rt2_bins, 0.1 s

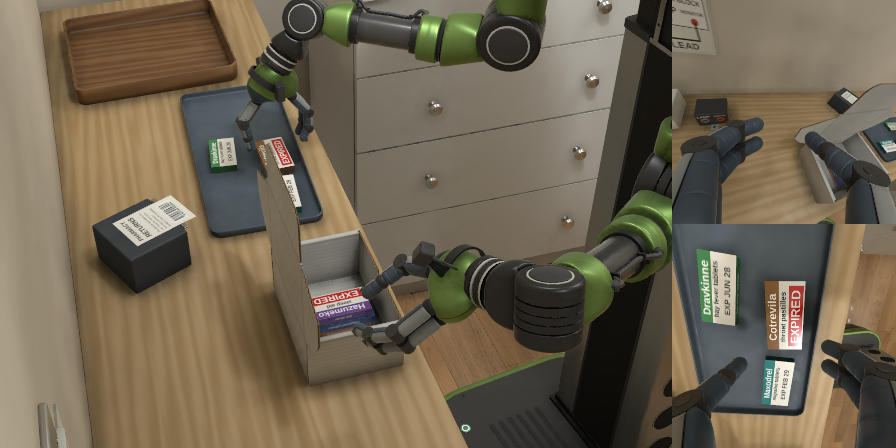R 418 -438 81, 0 0 -100, -100 2 0, 80, tips 0 -49 145, 12 48 147, -12 48 146. L 541 216 273, 70 -48 -52, -47 -87 17, 45, tips 0 32 145, 12 -30 147, -12 -30 147. Base. Camera 914 980 1114, -30 -71 -64, -91 41 -2

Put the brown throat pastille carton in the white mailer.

0 128 127 127 129 128 127 92 128 128 128 128 128 128 128 128 128 128 128 128 128 128 128 164 128 128 128 128 128 128 128 128 128 128 128 128
